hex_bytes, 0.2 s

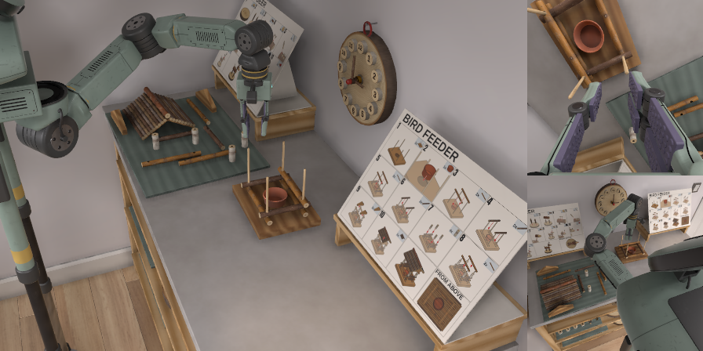R -17 762 1311, 1 100 1, -100 1 8, 31. Base. Camera 982, 0 57 82, 100 -1 0

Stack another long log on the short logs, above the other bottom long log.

7429D68478078169C0BD1800800800
